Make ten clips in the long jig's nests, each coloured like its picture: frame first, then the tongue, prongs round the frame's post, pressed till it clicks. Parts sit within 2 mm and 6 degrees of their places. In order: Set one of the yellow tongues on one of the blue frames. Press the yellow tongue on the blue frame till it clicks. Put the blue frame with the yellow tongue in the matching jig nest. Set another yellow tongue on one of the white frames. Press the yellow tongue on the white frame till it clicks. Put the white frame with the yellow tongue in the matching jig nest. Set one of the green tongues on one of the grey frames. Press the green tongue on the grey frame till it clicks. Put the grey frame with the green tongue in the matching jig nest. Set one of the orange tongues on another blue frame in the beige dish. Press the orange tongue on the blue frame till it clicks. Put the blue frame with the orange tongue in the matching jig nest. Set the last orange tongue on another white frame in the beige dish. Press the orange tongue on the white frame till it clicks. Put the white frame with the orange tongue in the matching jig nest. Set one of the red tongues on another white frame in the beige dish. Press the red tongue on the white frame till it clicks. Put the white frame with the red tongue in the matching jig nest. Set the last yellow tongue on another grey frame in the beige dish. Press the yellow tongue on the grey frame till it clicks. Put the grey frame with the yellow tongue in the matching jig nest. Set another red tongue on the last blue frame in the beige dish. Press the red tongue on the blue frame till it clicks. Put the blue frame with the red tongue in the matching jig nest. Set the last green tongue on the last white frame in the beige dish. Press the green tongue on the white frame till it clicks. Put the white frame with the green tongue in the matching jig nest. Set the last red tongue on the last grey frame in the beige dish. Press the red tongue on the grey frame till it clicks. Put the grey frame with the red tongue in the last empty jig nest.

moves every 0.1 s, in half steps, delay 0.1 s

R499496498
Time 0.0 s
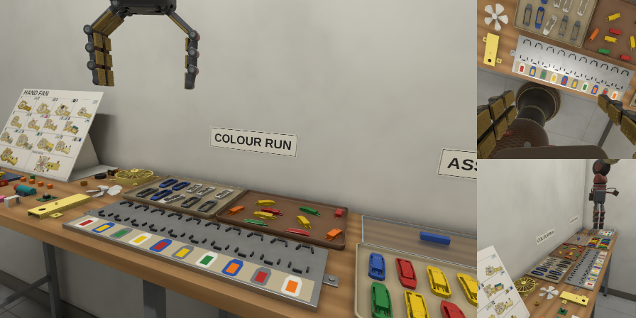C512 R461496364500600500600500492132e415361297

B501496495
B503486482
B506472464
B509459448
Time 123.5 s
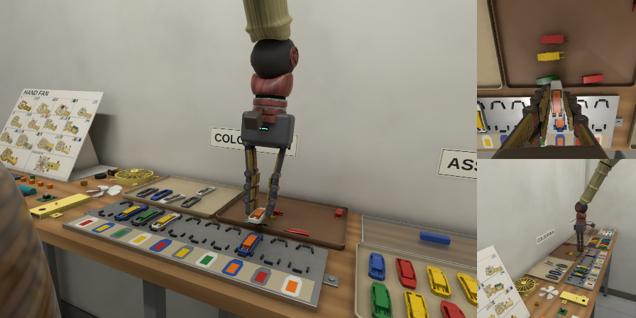C512 R517549369497600494592501461022e484394325

R559510408496502501500
R544508432
R529506456496502498500
R514504479
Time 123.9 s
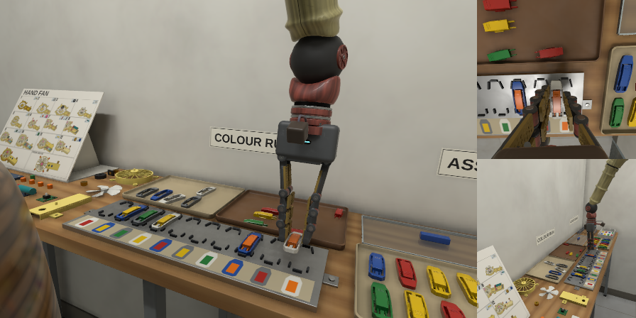C512 R528552351496600493591501460022e491394318

hold
Re507498510
hold
R499496498
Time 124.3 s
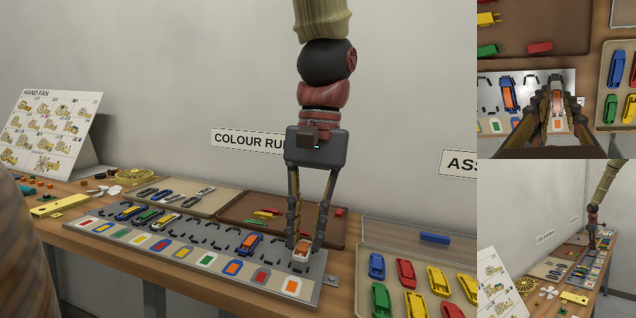C512 R529553350496600491591500459022e492394319

R498498497
R499502498
R498508501
R498510501502500499500
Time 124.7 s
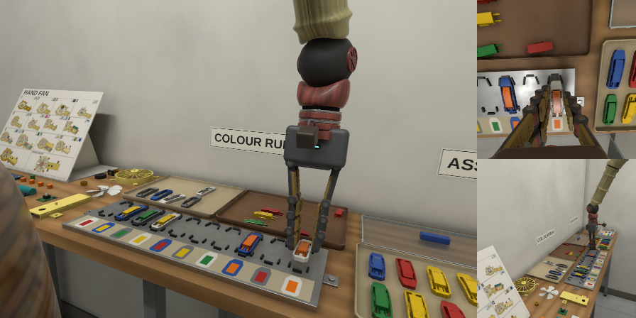C512 R529553350496600491591500459022e492395319

R498508501
hold
R498498501
R500498503504502499500
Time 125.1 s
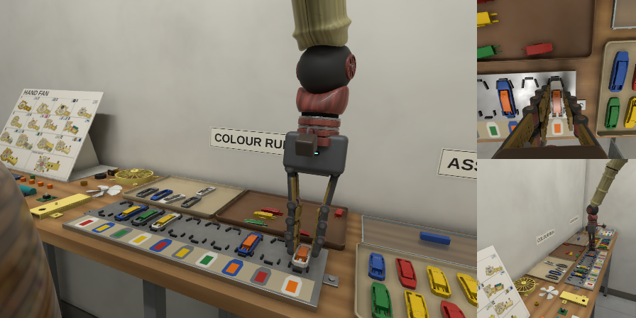C512 R529555350497600492591500459022e493396320

R500498503506504498500
R500498500506502498500
R499500498505500496500
R499500498505498496500
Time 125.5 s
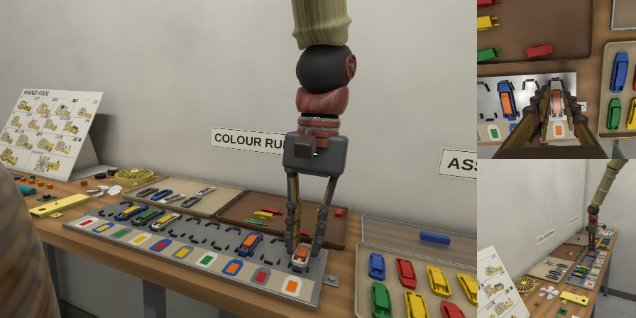C512 R529555351498600496591500458022e493395319

R499500498503498498500
R499498498503496500500
R500498497
R499500498502498499500
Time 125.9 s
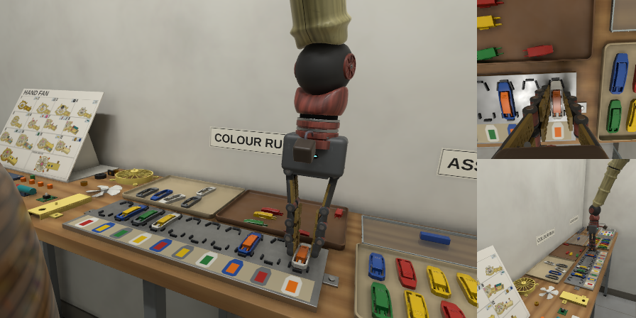C512 R529556351499600498592500460022e493395318

R499500498503502498500
R499502498
R499502498
hold
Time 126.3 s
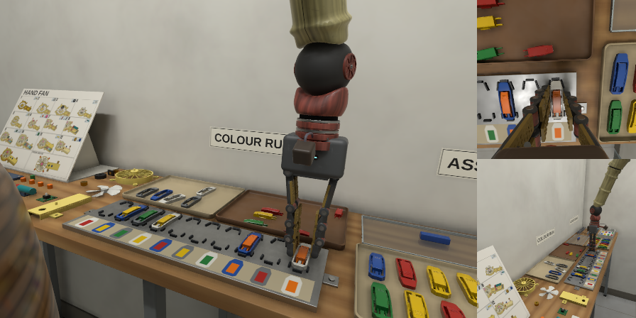C512 R529556351500600500591500459022e493395317

hold
hold
R499496498
hold
hold
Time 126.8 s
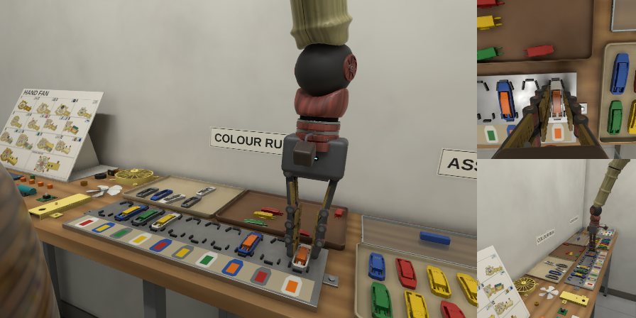C512 R529556351499600500591500459022e493395317

hold
hold
hold
hold
hold
R499496498500500500510
R499496498500500500509
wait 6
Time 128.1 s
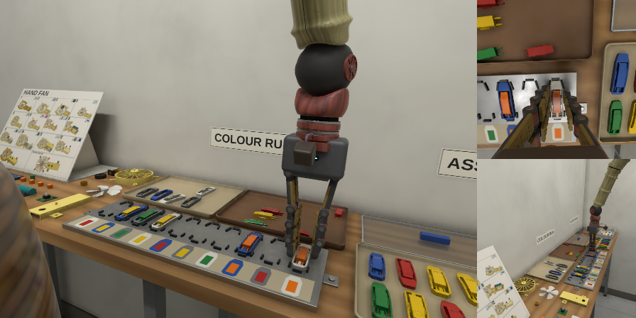C512 R529556351499600500591501459022e493395317

hold
hold
R497494500
R496478498
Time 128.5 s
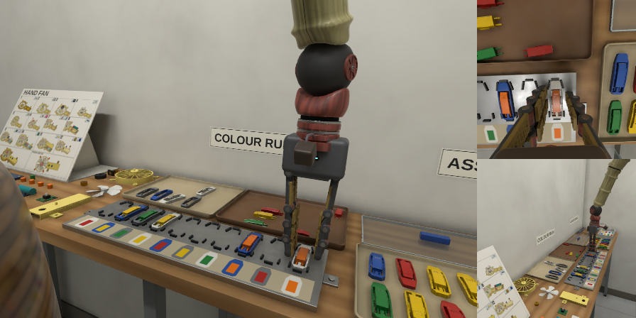C512 R530556351499600500591500459031e493395317

R498462501502496499484
R496462515502484499500
R492474533500466500500
R489482558500442500500
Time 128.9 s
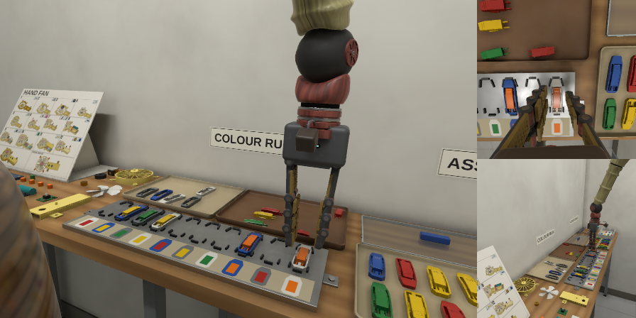C512 R529550352500600500594500466028e489391317

R486486578500422500500
R481490592500408500500
R480494600500400500500
R480498603500396500500
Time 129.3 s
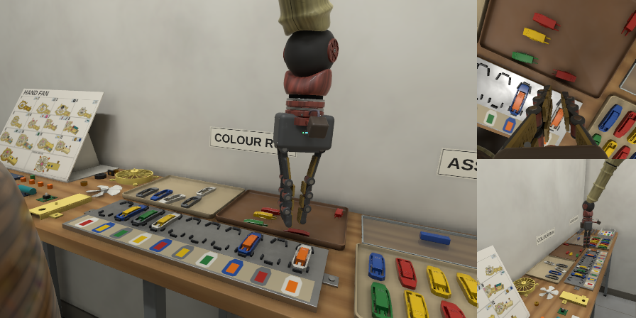C512 R526548369500600499597500523015e486394326

R480504600503398500500
R483508590503406500500
R485512576503420500500
R488514557503440500500
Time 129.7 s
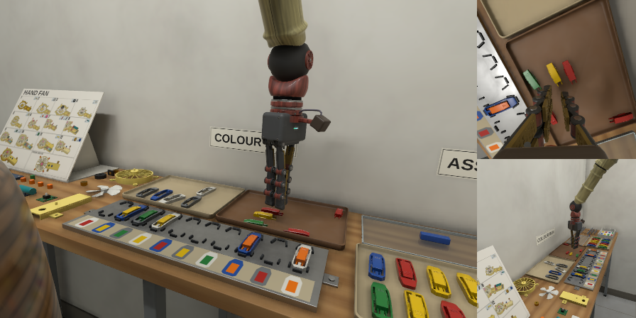C512 R523550390500600499559501581015e483402336

R492514536503460500500
R496506515502480499500
hold
hold
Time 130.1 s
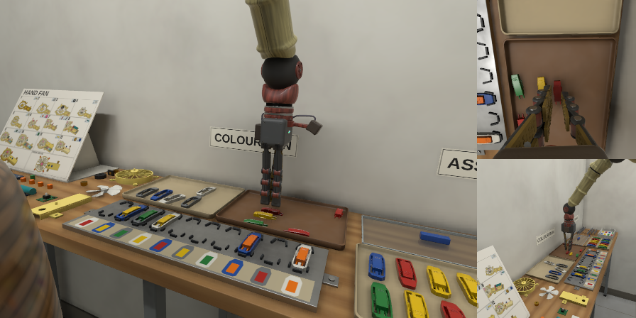C512 R522553397501600500537500593015e483405339

hold
R500498500501500502503
R498502501
R498506501500502500500
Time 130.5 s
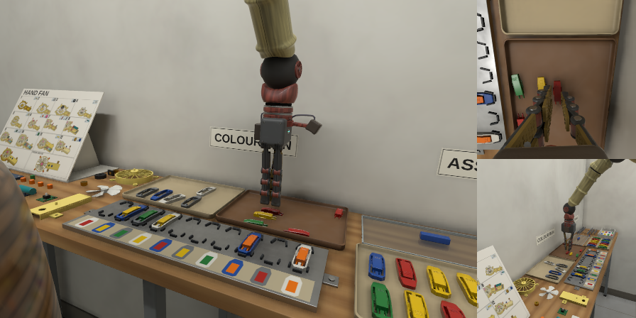C512 R522552397500600500537500593015e483405339

R496508501
R496506501
R498506501
R500508500
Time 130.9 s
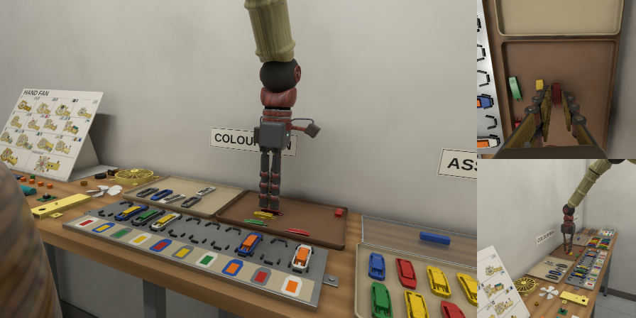C512 R521555397500600500538500593018e483406340

R499510498
R499508498
R500506497
R500504497
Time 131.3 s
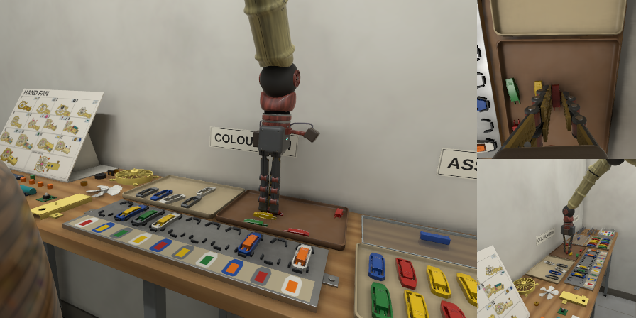C512 R521557398500600500538500593018e483408340

R499502496
hold
hold
R499496498
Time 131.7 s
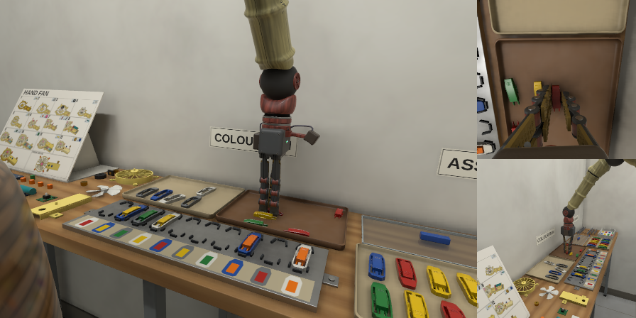C512 R521558397500600500538500593018e484409341

hold
hold
R497496500
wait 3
R499498498500500500490
hold
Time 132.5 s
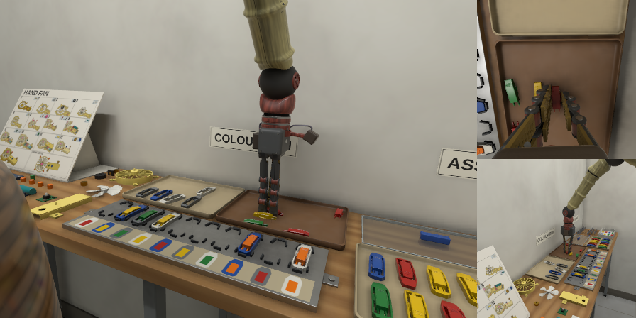C512 R521558398500600500538500593019e483409341

hold
R500496497
hold
hold
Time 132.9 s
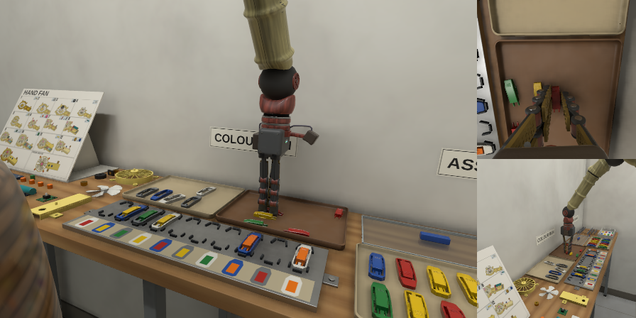C512 R521558398500600500538500593014e483409341

hold
hold
hold
hold
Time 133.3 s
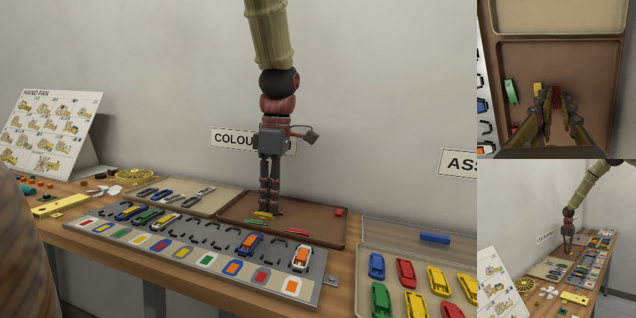C512 R521558398500600500538500593013e483409341

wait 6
R499478498
R497460500500502500500
R488458507501512502500
R476472515501528502500
R460482530500548503500
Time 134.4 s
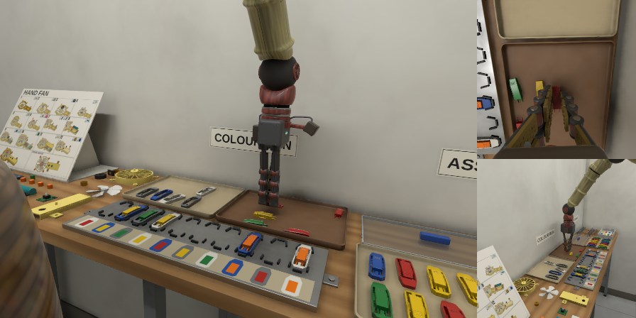C512 R519552399500600501543500590013e481404340

R446484541500564503500
R433486548501578504500
R427490550501586504500
R427492552500590507500
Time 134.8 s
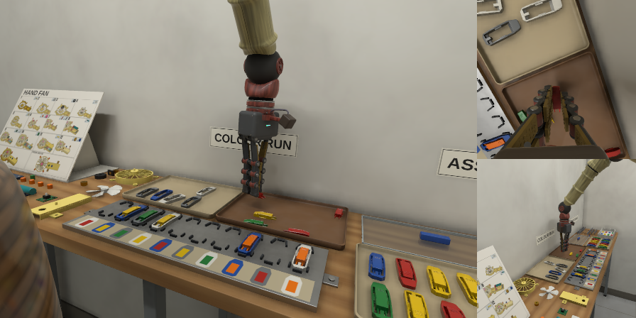C512 R508549408498600501580501560013e474404344

R427496552500590507500
R427500552499590506500
R427504552499588506500
R433508548498582507500
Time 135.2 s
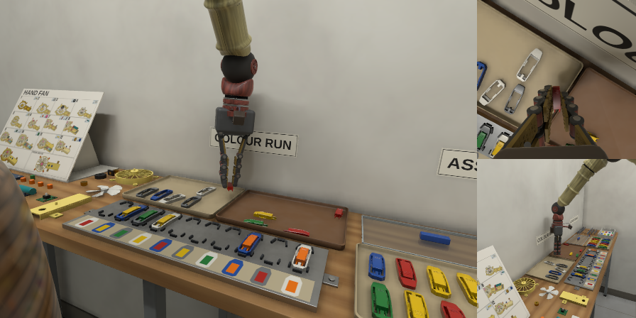C512 R495549418496600502600504507013e469406348

R443510540499572506500
R459512528499554506500
R473510518501536504500
R489504508500518503500
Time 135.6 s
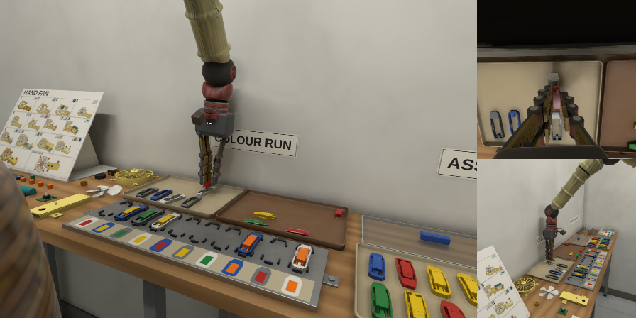C512 R482553428493600504589508455013e462410353

R496498501501506502500
R500496497
hold
R502496496500500500500
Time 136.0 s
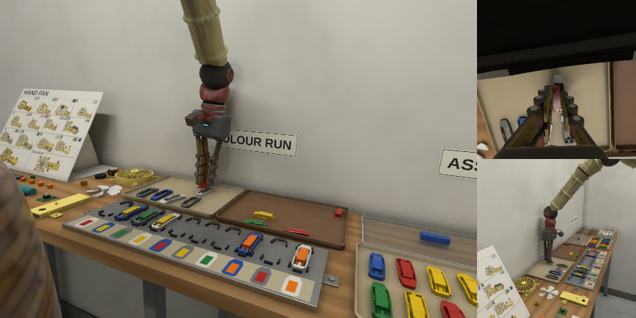C512 R481553428492600504586509450013e462411354

hold
R500502497
R502508496500502500500
R501512494
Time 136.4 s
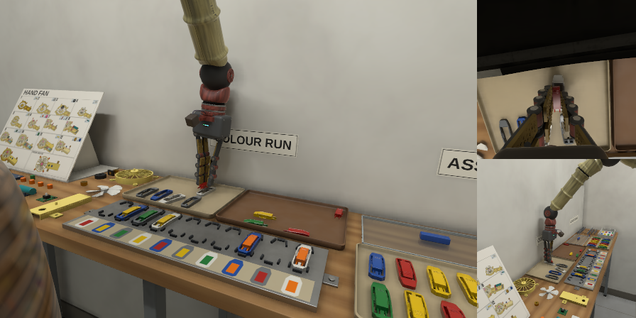C512 R481554428492600504586509450013e462411354

R502510496
R500506497
hold
R502500496
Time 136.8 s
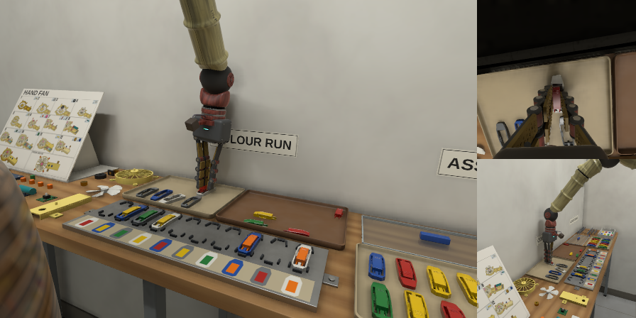C512 R481556428493600504586509450013e463413354

R504500495
R505500494
R505500494
R505500494
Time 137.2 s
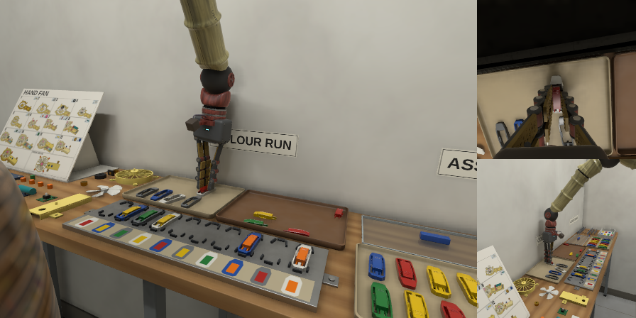C512 R481556428492600504586509450013e463413354

hold
hold
hold
R500498497
R500498497500500500510
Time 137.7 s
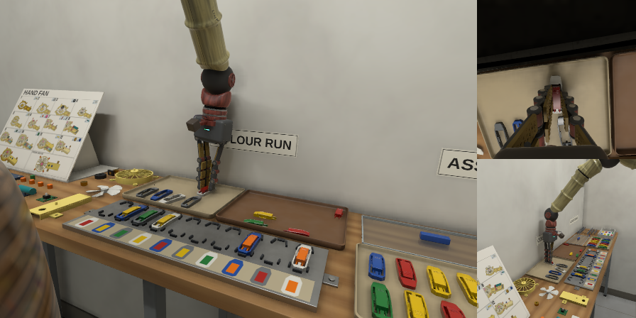C512 R482556428493600504586509450013e463413354

R500498497500500500506
hold
hold
R502494499
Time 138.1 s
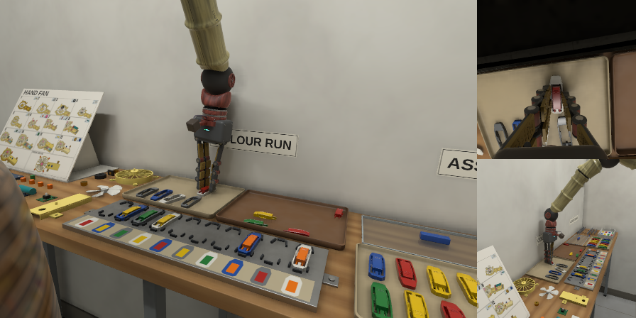C512 R482556428493600504586509450024e463413354

R500492497
R499486498
R499486498499500498500
R497490500499502496500
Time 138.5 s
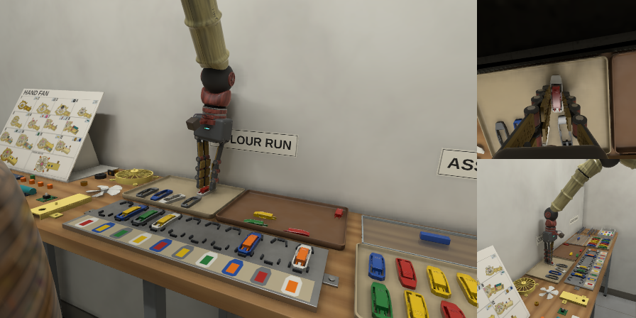C512 R481555428493600504586508450020e463412354

hold
hold
hold
R502496496500500500487
hold
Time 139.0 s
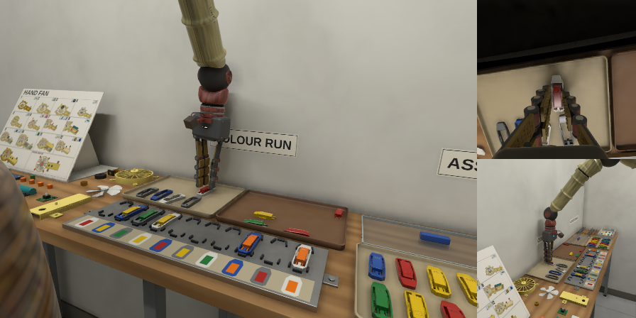C512 R481555428495600504586507449020e462411354

R500496497
hold
hold
hold
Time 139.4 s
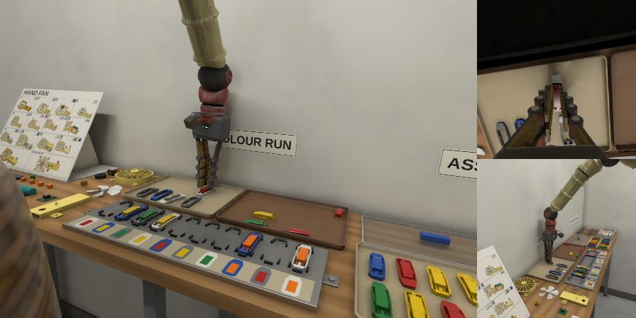C512 R481555428495600503586506449004e462411354

hold
R500500497
R499506496
R496512495
R495516494
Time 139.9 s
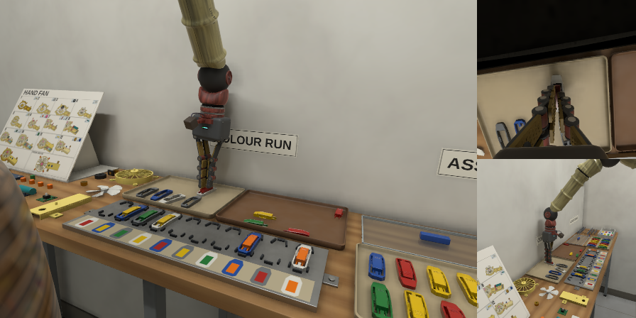C512 R481555428495600504586506449003e462412354

R496522491
R494530489
R495536486
R494540485
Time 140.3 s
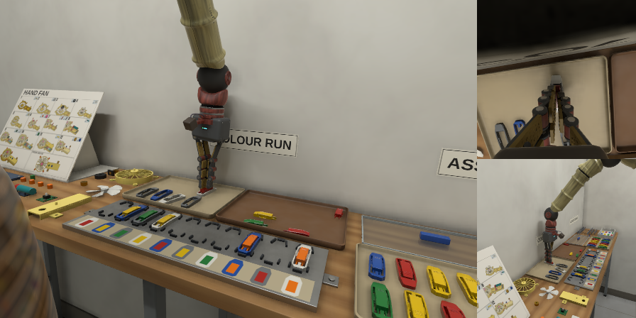C512 R481555428496600505586506449001e462413355

R492544483
R492548483
R493550480
R493552480
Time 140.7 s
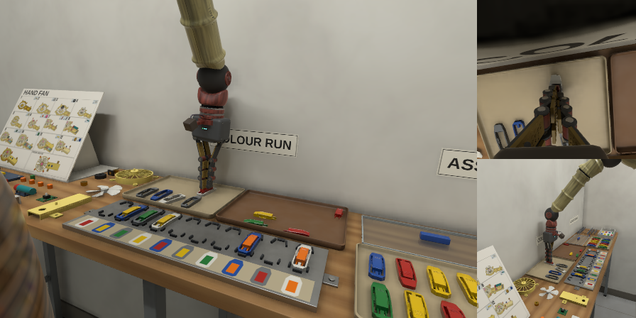C512 R481555428496600505586506449000e462413355

R493552480495500504500
hold
hold
hold
